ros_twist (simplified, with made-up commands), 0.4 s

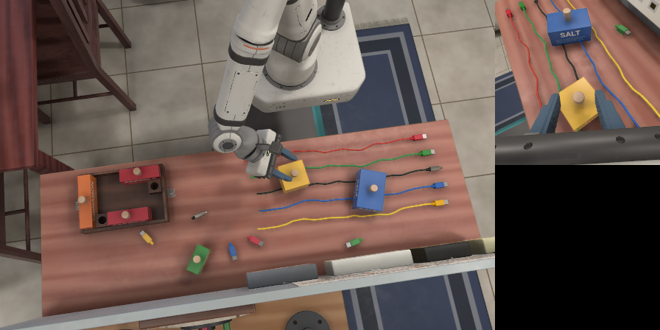R 391 -82 104, 28 66 -69, 92 -39 0, 45. Camera 615 -221 1099, -24 3 -97, 14 99 0

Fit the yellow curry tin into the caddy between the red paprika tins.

twist: {linear: {x: 0.013, y: 0.030, z: -0.065}, angular: {x: -0.02, y: 0.01, z: 0.00}}
gripper: {position: 0.032}
